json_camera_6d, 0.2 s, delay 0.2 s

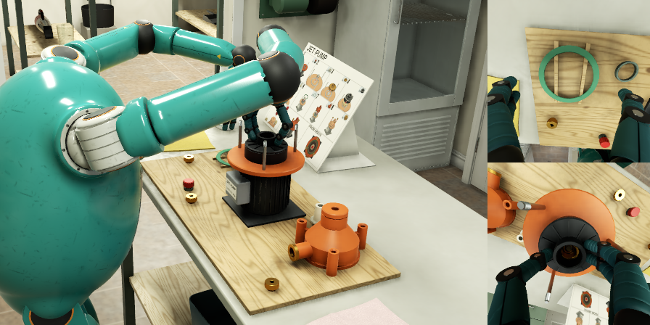R 55 -61 1600, -4 91 41, -80 -27 53, 46, tips 0 -32 145, 12 31 146, -12 32 146. L -10 -71 1908, -5 90 43, 43 41 -81, 126, tips 0 84 140, 12 -83 142, -12 -82 142. Base. Camera 813, 4 -91 -42
{"right": {"position": [0.055, -0.061, 1.600], "rotation": [-0.593, 0.309, -0.744, -0.804, -0.273, 0.527], "gripper": 0.046, "thumb": [0.000, -0.032, 0.145], "index": [0.012, 0.031, 0.146], "middle": [-0.012, 0.032, 0.146]}, "left": {"position": [-0.010, -0.071, 1.908], "rotation": [0.903, -0.147, 0.403, 0.426, 0.409, -0.807], "gripper": 0.126, "thumb": [0.000, 0.084, 0.140], "index": [0.012, -0.083, 0.142], "middle": [-0.012, -0.082, 0.142]}, "base": [0.000, 0.000, 0.000]}

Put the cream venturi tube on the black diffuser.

{"right": {"position": [0.059, -0.094, 1.584], "rotation": [-0.551, 0.322, -0.770, -0.833, -0.257, 0.490], "gripper": 0.058, "thumb": [0.000, -0.038, 0.145], "index": [0.012, 0.037, 0.146], "middle": [-0.012, 0.037, 0.146]}, "left": {"position": [-0.010, -0.071, 1.908], "rotation": [0.903, -0.147, 0.403, 0.426, 0.409, -0.807], "gripper": 0.126, "thumb": [0.000, 0.084, 0.140], "index": [0.012, -0.083, 0.141], "middle": [-0.012, -0.083, 0.141]}, "base": [0.000, 0.000, 0.000]}
